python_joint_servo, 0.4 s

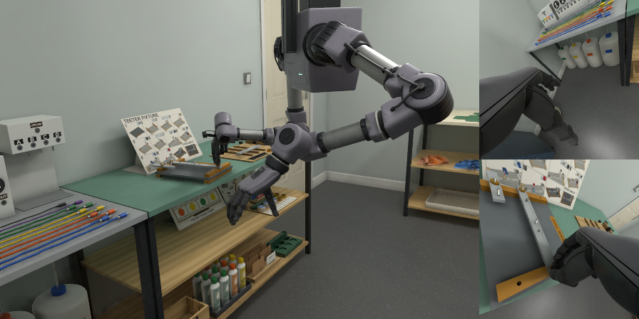R joints -11 4 109 -33 -94 83, 336 -393 74, 1 1 -100, 8 -100 -1, 17, tips 15 30 124, 22 62 125, 5 63 125, -12 42 56, -28 39 52. L joints -47 61 130 7 -43 56, 321 390 133, 0 0 -100, -100 0 0, 96, tips 15 12 123, 26 -105 124, 5 -106 125, -16 -106 122, -40 -102 103. Torso joints 638. Base. Camera 496 1330 541, -15 -96 -26, -99 16 -4
right.servo_j([-0.190, 0.069, 1.908, -0.571, -1.648, 1.444])
right.gripper.move(0.017)
right.move_thumb(0.015, 0.030, 0.124)
right.move_index(0.022, 0.062, 0.125)
right.move_middle(0.005, 0.063, 0.125)
right.move_ring(-0.012, 0.042, 0.056)
right.move_little(-0.028, 0.039, 0.052)
left.servo_j([-0.828, 1.073, 2.276, 0.122, -0.756, 0.981])
left.gripper.move(0.096)
left.move_thumb(0.015, 0.012, 0.123)
left.move_index(0.026, -0.105, 0.124)
left.move_middle(0.005, -0.106, 0.125)
left.move_ring(-0.016, -0.106, 0.122)
left.move_little(-0.040, -0.102, 0.103)
torso.move(0.638)
base.move(0.000, 0.000, 0.000)

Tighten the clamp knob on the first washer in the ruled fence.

right.servo_j([-0.133, 0.053, 1.854, -0.600, -1.749, 1.560])
right.gripper.move(0.003)
right.move_thumb(0.015, 0.039, 0.122)
right.move_index(0.022, 0.061, 0.125)
right.move_middle(0.005, 0.058, 0.123)
right.move_ring(-0.012, 0.043, 0.056)
right.move_little(-0.027, 0.040, 0.051)
left.servo_j([-0.828, 1.076, 2.276, 0.124, -0.755, 0.983])
